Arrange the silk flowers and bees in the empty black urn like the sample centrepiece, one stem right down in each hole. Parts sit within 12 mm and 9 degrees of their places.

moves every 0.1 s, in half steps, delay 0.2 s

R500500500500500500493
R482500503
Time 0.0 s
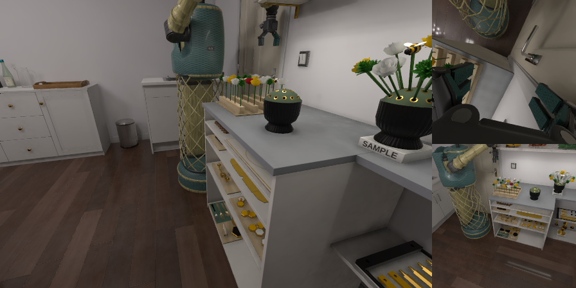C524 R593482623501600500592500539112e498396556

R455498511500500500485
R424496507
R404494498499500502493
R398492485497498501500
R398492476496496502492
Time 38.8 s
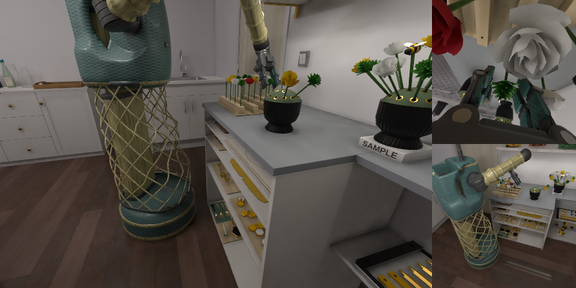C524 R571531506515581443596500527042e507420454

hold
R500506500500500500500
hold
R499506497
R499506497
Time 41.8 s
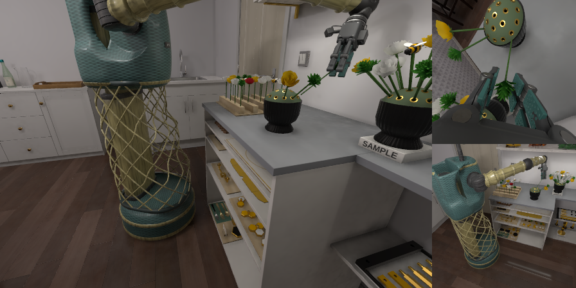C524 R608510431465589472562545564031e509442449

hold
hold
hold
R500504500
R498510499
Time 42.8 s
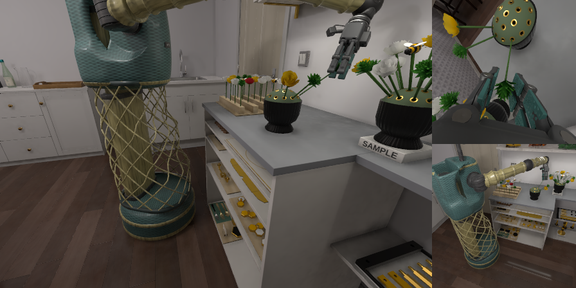C524 R605514429463589472559545567031e507443445

R476524505503502502500
R479518504
R487512502501502503522
R496508502
R502506501500500500500
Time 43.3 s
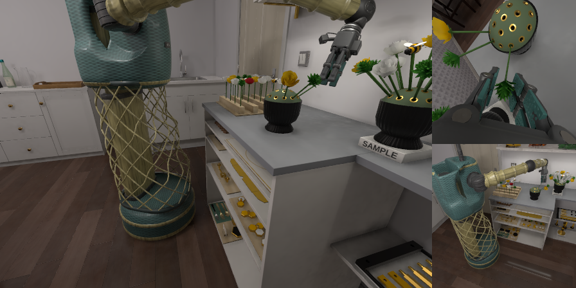C524 R600519430462589474560545566032e504443439

R502504501
hold
hold
hold
hold
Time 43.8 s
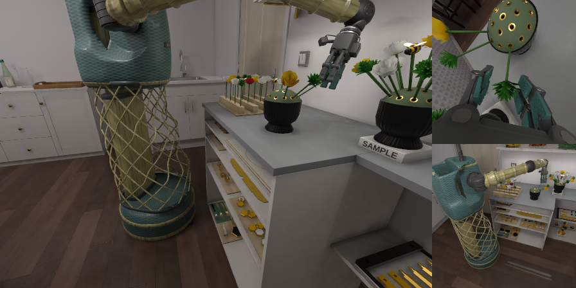C524 R600520429462589474560545566053e505444439

hold
R514478504
R527458506
R526454515497500498500
R514460520493500496500
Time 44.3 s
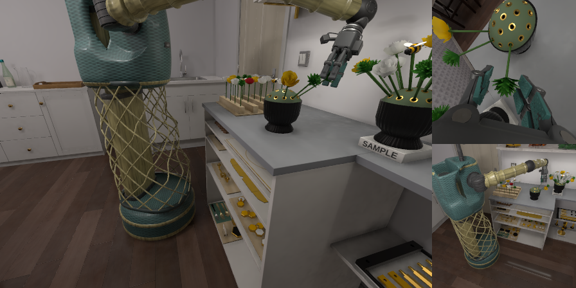C524 R603516430462589475560545567053e507443443

R488472528489502491500
R465488537486504488500
R450500554486506485500
R448506574485508482509
R455508590489510482500
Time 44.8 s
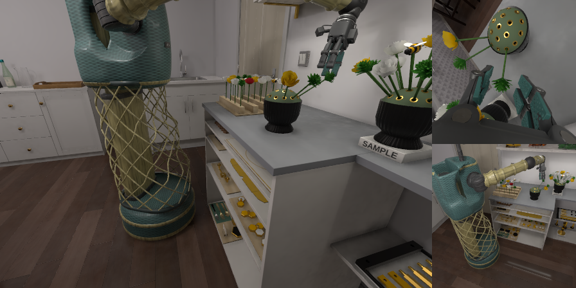C524 R598510439469589466566546560053e501432437

R464508595494512483500
R466508596497512482500
R461508595497512482500
R461508595498512483500
R464506599499512481500
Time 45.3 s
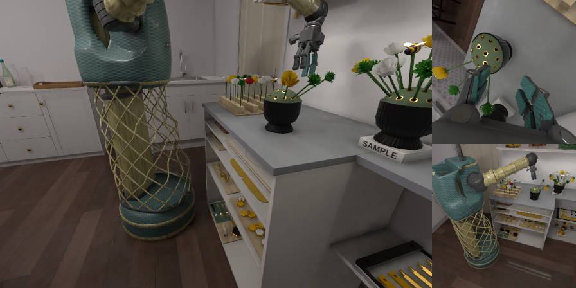C524 R588513464482590461579537549062e497423434

R464506599499512481500
R464506599499512481500
R465506597499512481500
R463506596499512481500
R462506598499512481500e513488530
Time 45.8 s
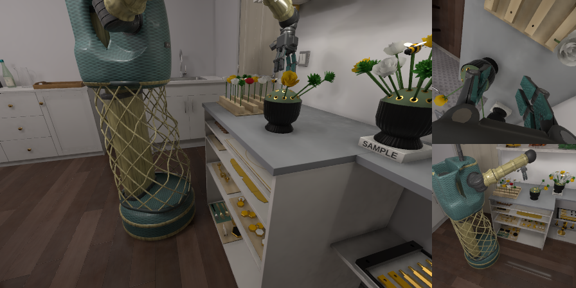C524 R578514491495592461589522540062e498417439

R462504598501512482500e515490534
R464504595501510482500e516490540
R465504593501510482500
R472502576502510485500
R480502555502506489500
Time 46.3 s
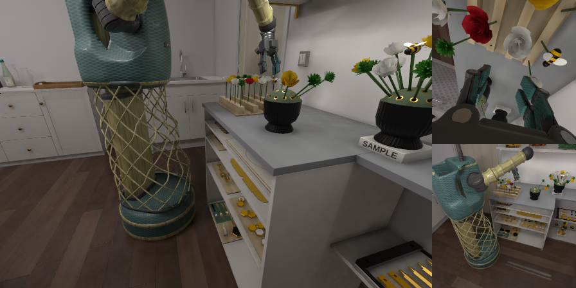C524 R568516517508592460595505530062e502414449

R488502528
R498502508501502498500
hold
hold
hold
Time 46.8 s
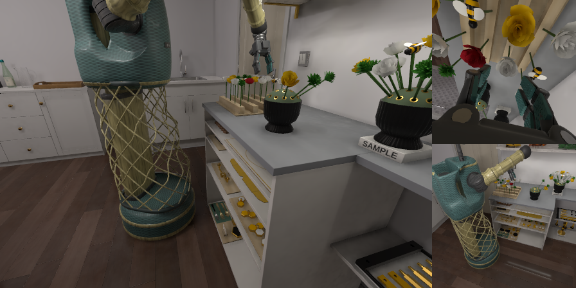C524 R565516525511591461596500527062e504413454

hold
R498518499
R498538499
R500550500
R501552503
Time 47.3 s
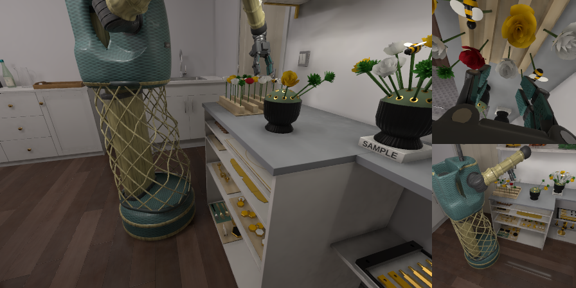C524 R565520525511591461596500527062e505415454

R499546502
R498534499500500500470
R498520499
R499510502
hold
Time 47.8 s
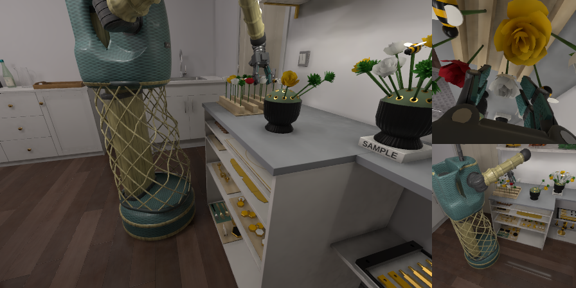C524 R565531525511591461596500526046e507421455

hold
hold
hold
hold
hold
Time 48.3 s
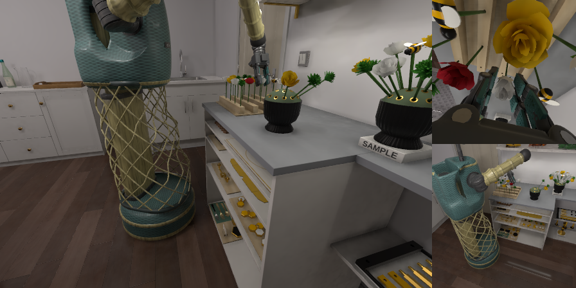C524 R565531525511591461596500527034e507421456

R500476500
R500450500
R498438499
R494440490501502498500e481470480
R486454469502506492500e473474459
